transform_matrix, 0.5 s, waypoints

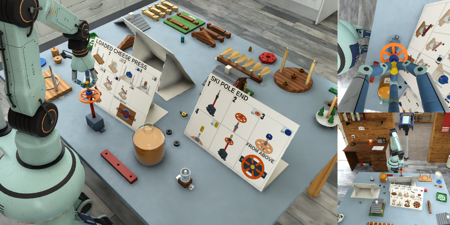R 264 124 249, 0 -1 -100, 98 -19 0, 11, tips 0 -14 145, 12 8 145, -11 6 145. Base. Camera -299 -893 1169, 51 50 -70, 70 -72 0
matrix: 0.194 0.981 -0.004 0.264 0.981 -0.194 -0.008 0.124 -0.009 -0.003 -1.000 0.249; gripper: 0.011; thumb: 0.000 -0.014 0.145; index: 0.012 0.008 0.145; middle: -0.011 0.006 0.145
base: 0.000 0.000 0.000

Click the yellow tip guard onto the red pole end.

matrix: 0.194 0.981 -0.004 0.264 0.981 -0.194 -0.008 0.124 -0.008 -0.003 -1.000 0.243; gripper: 0.000; thumb: 0.000 0.005 0.135; index: -0.011 -0.007 0.129; middle: 0.013 -0.007 0.129
